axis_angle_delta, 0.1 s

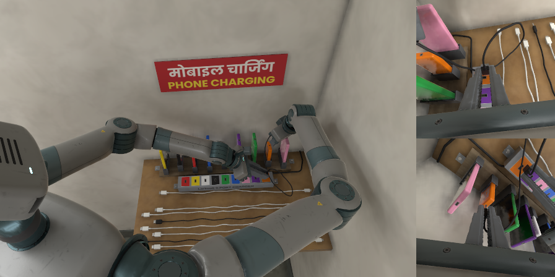R 789 -284 1021, 25 30 -92, -82 57 -4, 8. L 686 -278 932, 36 -61 -70, -89 -46 -5, 15. Base. Camera -13 -384 1962, 59 29 -76, 38 -92 -6

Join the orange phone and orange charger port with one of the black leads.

right position: 0.5 0.6 -0.7; rotation: 0.89 0.31 -0.33 3.1; gripper: 0.0
left position: 0.8 0.4 -0.9; rotation: -0.91 -0.41 0.05 2.9; gripper: 0.0
base: 0.0 0.0 0.0
